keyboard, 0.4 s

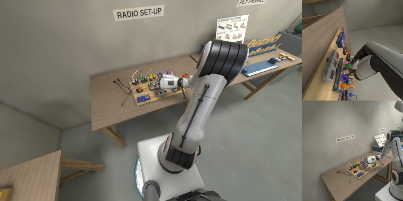R 67 628 617, -38 64 67, -93 -26 -27, 6, tips 16 49 176, 22 90 179, 10 63 92, -14 60 82, -32 59 74. Base. Camera 715, 0 81 58, 100 0 0

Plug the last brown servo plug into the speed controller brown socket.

> a1 r15 s1 thumb 3 -2 1 middle -1 0 7 ring 1 -2 8 little 2 -4 7
